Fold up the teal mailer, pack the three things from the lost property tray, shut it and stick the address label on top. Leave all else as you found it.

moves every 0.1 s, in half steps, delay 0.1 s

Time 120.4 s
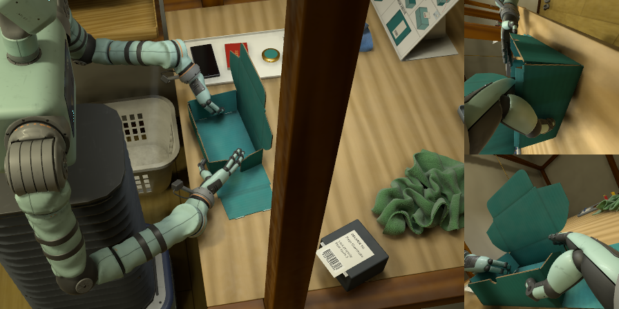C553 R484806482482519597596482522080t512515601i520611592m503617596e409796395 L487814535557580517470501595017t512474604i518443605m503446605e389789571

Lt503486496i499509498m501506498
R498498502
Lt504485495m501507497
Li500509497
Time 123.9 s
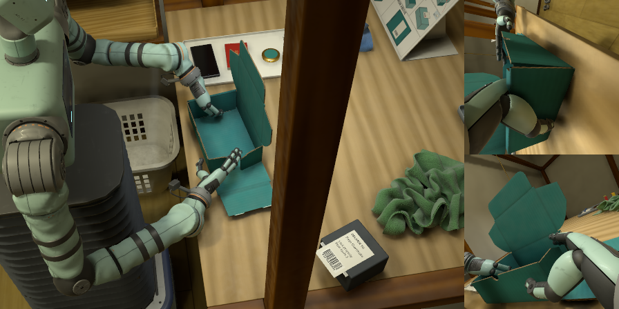C553 R482806481482518597596482522080t512515601i520612591m503617596e408796394 L486817535554582517469501595011t510474604i517450603m504450604e389789572

L502480502495504491500t502489497i500502500m500503500
L500482498497504491500t500492497i500503499m500504499
Lt499496499i500502500m500503499
Lt499499500i500499501m500502500
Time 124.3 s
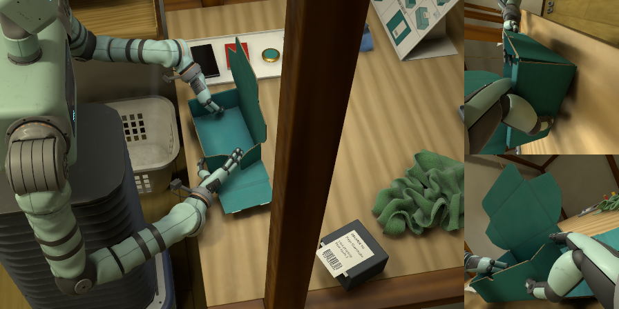C553 R483806482482519597596482522080t512515601i520612590m503617596e408796394 L487815535559580512473505596006t512470603i517451603m504451604e388788574

Li500498501m500501500
L498504500i500498501e497504491
L498510500t500496499i500500501
L498512500
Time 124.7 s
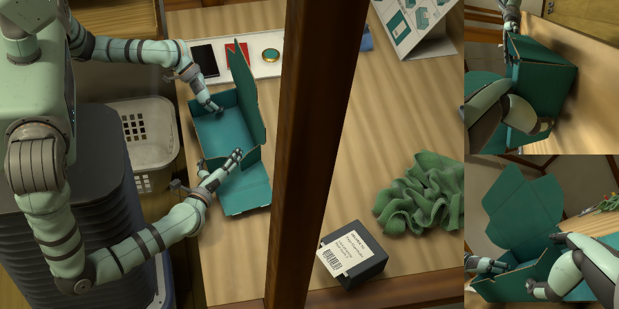C553 R483806482482519597596482522080t512515601i520612590m503617596e408796394 L487815535559580512473505596010t512472604i517449604m504451605e388788573

L496514499500500500500t500494498i500502499m500502499
L496518499t500493498m500503499
L498520502t500492498i500502499
L498524502t502491497i500502499
